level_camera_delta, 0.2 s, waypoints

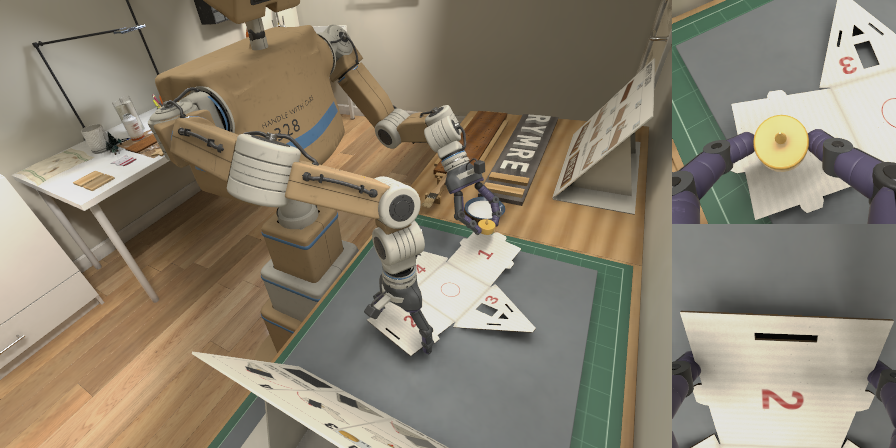R 42 649 469, -1 100 0, -65 -1 76, 110, tips 0 -64 147, 0 63 147. L 267 586 689, 30 72 -62, -90 0 -43, 33, tips 0 23 146, 0 -26 147. Base. Camera 1529, -9 61 79, 99 14 0

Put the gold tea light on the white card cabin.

R524500500499473499485t500508501i500488502 L500501501500500500485t500496499i500506499 B500500500
